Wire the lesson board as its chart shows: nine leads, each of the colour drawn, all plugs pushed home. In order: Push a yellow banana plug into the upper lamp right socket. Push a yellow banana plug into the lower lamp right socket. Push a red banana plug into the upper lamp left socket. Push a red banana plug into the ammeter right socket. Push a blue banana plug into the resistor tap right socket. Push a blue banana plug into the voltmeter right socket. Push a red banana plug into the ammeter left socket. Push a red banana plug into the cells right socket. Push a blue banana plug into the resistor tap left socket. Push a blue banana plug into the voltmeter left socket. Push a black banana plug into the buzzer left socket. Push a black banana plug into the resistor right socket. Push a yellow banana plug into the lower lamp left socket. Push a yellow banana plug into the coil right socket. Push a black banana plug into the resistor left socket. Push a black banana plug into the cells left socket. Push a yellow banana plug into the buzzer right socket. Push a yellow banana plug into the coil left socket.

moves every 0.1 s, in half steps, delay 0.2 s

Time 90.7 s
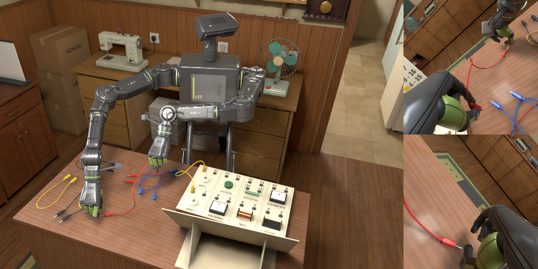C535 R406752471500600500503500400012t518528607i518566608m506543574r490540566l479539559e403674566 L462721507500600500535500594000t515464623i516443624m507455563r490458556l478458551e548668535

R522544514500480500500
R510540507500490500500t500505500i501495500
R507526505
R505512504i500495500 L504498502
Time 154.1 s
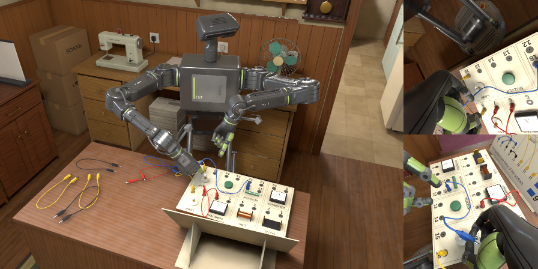C535 R504729516529574561561535429001t518534606i519557607m507544563r490542556l478542551e418670553 L526711520459570441500436423013t515473624i515434625m507456574r490460566l479461559e613654546

L477490507481560509500
L477498507483552508500e503516497
L479520508489534506500e494516493
L481536509495514502500e490518489
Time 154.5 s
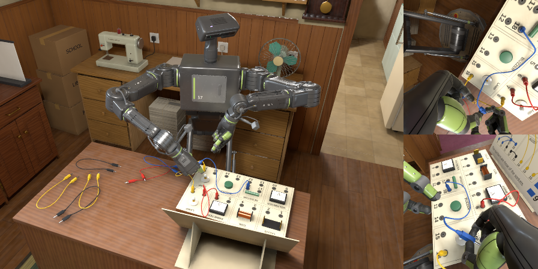C535 R504728516529574561561535429001t518534606i519557607m507544563r490542556l478542551e418670553 L520709522431559457473425440013t515473624i515434625m507456574r490460566l479461559e615658546

L490526509500504500500e492512492
hold
hold
hold
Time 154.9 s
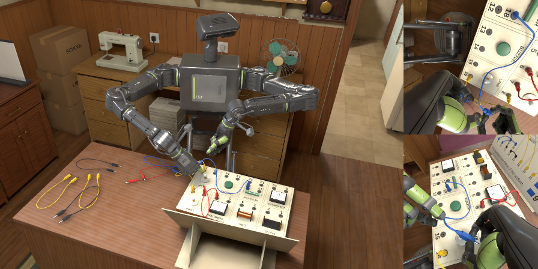C535 R504729516529574561561535429001t518534606i519557607m507544563r490542556l478542551e418670553 L517715523428557461470424443013t515473624i515434625m507456574r490460566l479461559e613660544

L499498502
L496500500
L485512494499500502500
L473522486498500504500
L465528480
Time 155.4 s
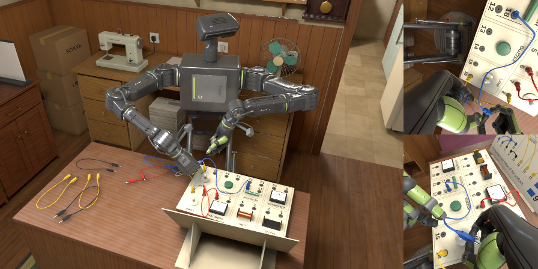C535 R504728516529574561561535429001t518534606i519557607m507544563r490542556l478542551e418670553 L515716522428557461470423443013t515473624i515434625m507456574r490460566l479461559e612661544

L464528482
L471522485
L480514491
L488506497
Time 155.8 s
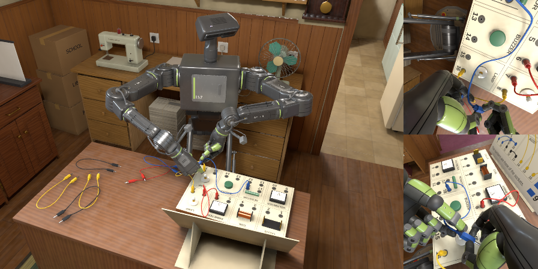C535 R504729516529574561561535429001t518534606i519557607m507544563r490542556l478542551e418670553 L508722518427556461471423443013t515473624i515434625m507456574r490460566l479461559e605664539

hold
hold
Lt500494500i500505500
hold
Lt500495500i501505500
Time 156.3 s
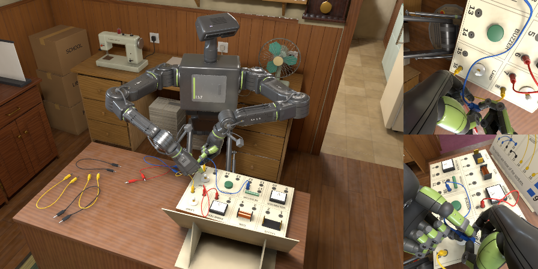C535 R504728516529574561561534429001t518534606i519557607m507544563r490542556l478542551e418670553 L507723517427556461471423443012t515472624i515434625m507456574r490460566l479461559e604665539

Lt500496500i501505500
Lt500496500i501505500
Lt500496500i500504500
Lt500496498i500506498m500500499r500499499
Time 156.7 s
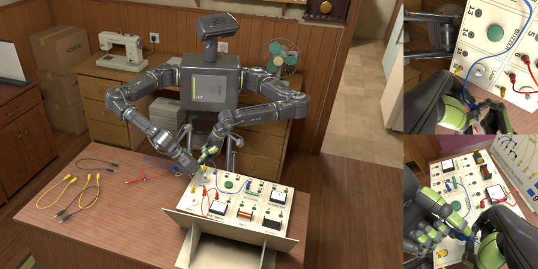C535 R504728516529574561561534429001t518534606i519557607m507544563r490542556l478542551e418670553 L507723517427556461471423443003t515466625i516441626m507456575r490460566l479461559e604665539

Lt501487495i502514494m500500497r500499498l500499498
Lt502479492i504521491r500500497l501500497
Lt502478491i504522490m500500497r500500497l501500497
Lm500500497r500500497l501499497
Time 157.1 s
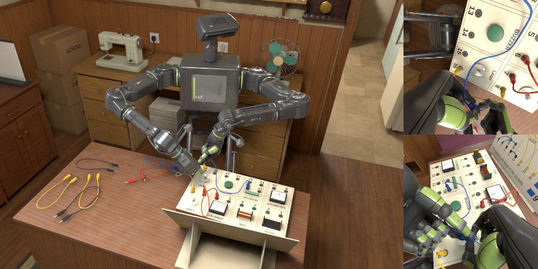C535 R504728516529574561561534429001t518534606i519557607m507544563r490542556l478542551e418670553 L507723517427556461471423443000t515465624i516443625m507456573r490459565l479461558e604665539

Lm500500497r500500497l501500498
L502498501m500500497r500500497l500500498
Lm500500497r500500497l500500498
hold
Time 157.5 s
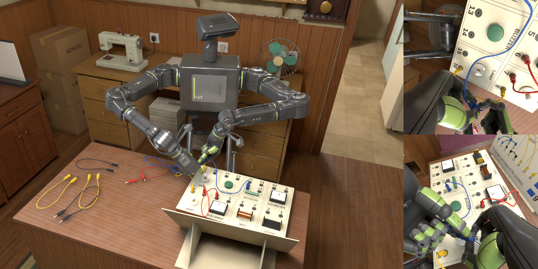C535 R504728516529574561561534429001t518534606i519556607m507544563r490542556l478542551e418670553 L506723517427556461471423443000t515463624i518443625m507456569r490460561l479460555e604665539

Lt503480492m500500497r500499497l500499498
hold
Lm500500497
hold
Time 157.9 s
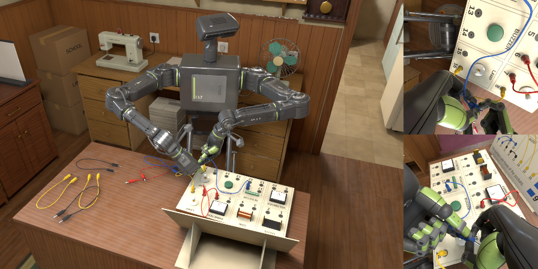C535 R504728516529574561561534429001t518534606i519556607m507544563r490542556l478542551e418670553 L507723517427556461471423443000t515463624i518443625m507456565r490459558l479460552e604665539

Rt501509495i501493496m500501500r500501500 Lt504480492m500499499r499499499l500499499
Rt500503499i500497499m500501500
Rt500499500i500501500m500499500r500499500
Rt500496501i500503500m500499500r500499500 Lr500498499
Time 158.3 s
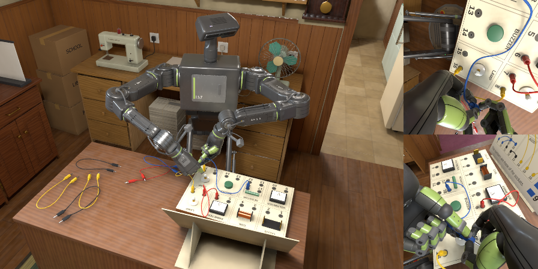C535 R504728516529574561561535429002t518534606i519557607m507545563r490543556l478542551e418670553 L507723517427556461471423443000t516463624i518443625m507455563r490458556l478459551e604665539

Rt500495501i500504500
Rt499493500i499508500m500499505r500500503l500498503
Rt499497499i498508500m500499508r500499504l500499503
Ri499504500m500500508r500499507l500499504 Lt502479492i502522490
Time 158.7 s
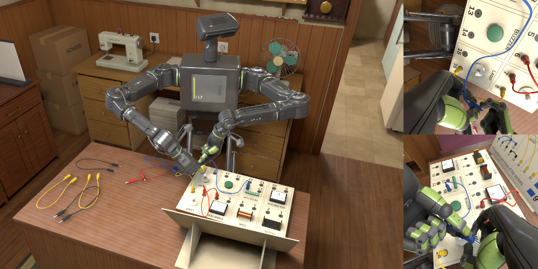C535 R504728516529574561561535429010t518528607i518563607m507544564r490542557l478542552e418670553 L507723517427556461471423443000t516464624i518443625m507455563r490457556l478458551e604665539

Ri500500501m500501506l500500503
Rr500500504
R496498498m500500502r500500502l500500502
R478502486r500500502
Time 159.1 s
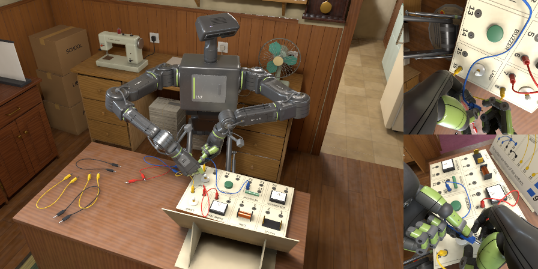C535 R504728516529574561561535429013t517527606i517566608m507544573r490541564l478541556e418670553 L507723517427556461471423443000t515464624i516443625m507455563r490457556l478458551e604665539

R457506475497502503500 L503496503
R432510481483506510500 L519486511501494498500
R412512497468512519500l501499501e443470547 L537478514504486495500
R395508515456518527500l501498502e428450569 L550482511508472491500
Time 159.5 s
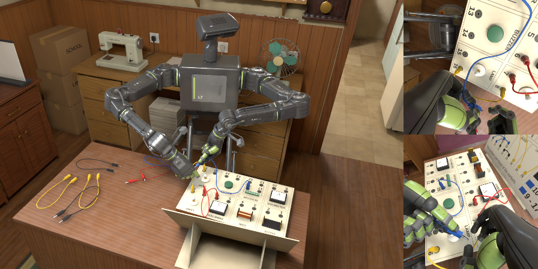C535 R494731512527578556558533426012t517527606i517566608m507543574r490540566l478541558e414670556 L509722518428557459472423442000t515464624i516443625m507455563r490457556l478458551e605664539

R386504527450520530500e422450588 L557492503513456484500e518472514
R384498530453520528500e427470597 L563496497519444482500e512472512
R382494530460516526500e435492600 L568496495521438481500e512478512
R380498526470512524500e443510602 L571498492523436482500e517486512
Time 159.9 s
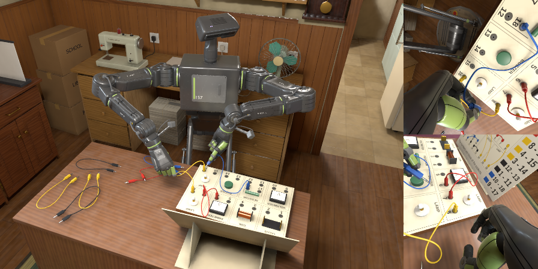C535 R469733515515596521541514410012t517527606i517566608m507543574r490540566l479539560e397661575 L522720518449568447485432428000t515464624i516443625m507455563r490457556l478458551e610659543

R381506522478510521500e452524599 L572500490526436485500e519492512
R382524521485508515500e463540595 L573498488526436490500e521492516
R387542523492504509500 L572498490527438492500
R397554521496502505500 L572498490528438495500
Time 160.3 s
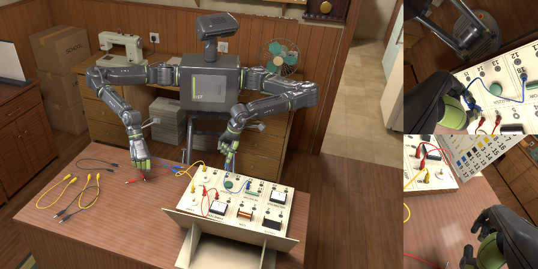C535 R442735519502600502532501405012t517527606i517566608m507543574r490540566l479539560e386666598 L539721516485582445517447417000t515464624i516443625m507455563r490457556l478458551e615656546

R412560516 L574498486529436499500
R446560509 L576500485527436503500e539508530
R478550506 L578500486528436506500e540510533
R497526503e501510494 L580500487526438509500e539512535
